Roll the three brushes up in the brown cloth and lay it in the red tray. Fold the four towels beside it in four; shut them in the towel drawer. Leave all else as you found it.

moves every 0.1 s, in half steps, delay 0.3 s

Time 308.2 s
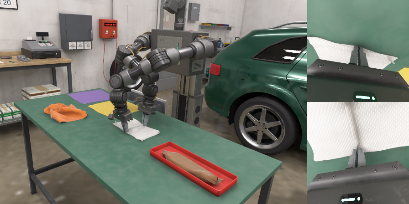C519 R492649579488598488431500572004e456551617 L467649556518597516431500573004e507546550

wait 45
R500496500 L500496500
R500488502 L500488500
R500472502 L500474498
R500458502 L500460498
R502448502 L500448498
R500446502 L500442500
R502444500 L498442500
R500442500 L498442500
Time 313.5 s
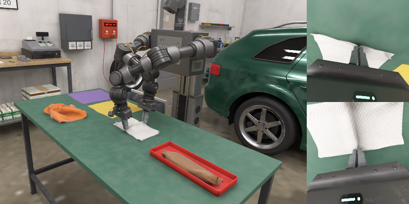C519 R492644580488598488431500572004e455548616 L467644556518597516431500573004e508543548

R500444500e499446496 L500444500
R500444502 L500444500
R502444502 L500444500
R502444502e504442499 L500444500
R500444500e506430501 L500444500
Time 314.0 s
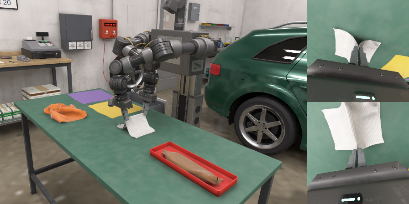C519 R492629580488598488431501572004e453535616 L467628556518597516431500573004e510531544

R500444500e509428502 L500442500
R500444502e505442505 L500444500
R502442500e505450505 L500442500
R500446500e506448507 L498446500
R500452502e510442508 L500452500
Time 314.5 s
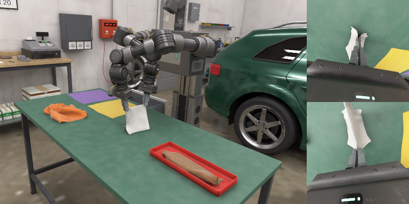C519 R492615580488598488431500572004e454520616 L467615556518597516431500573004e512521543

R500462500 L500462500e507466503
R500476500 L500476500e503470505
R500488500 L500490500
hold
L498500500
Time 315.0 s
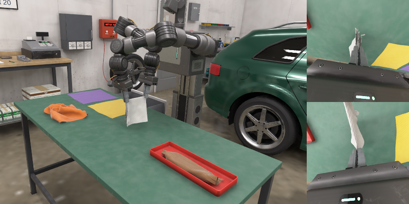C519 R492605580488598488431500572004e455509618 L467605556518597516431500573004e513513544

hold
hold
R502500502
hold
L500500500
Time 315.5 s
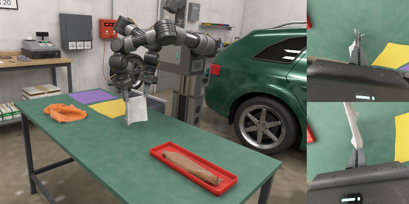C519 R492604580488598488431500572004e455509618 L467604556518597516431500573004e513512544

hold
B500500496
B500500490
B500500482
B500500475
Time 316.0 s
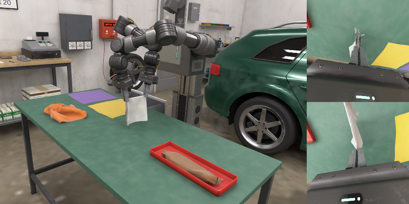C519 R492604580488598488431500573004e455509618 L467604556518597516431500573004e513512544

L497500503 B500500468
R498500502 B500500461
B500500455
R498500502 B500500449
B500500444
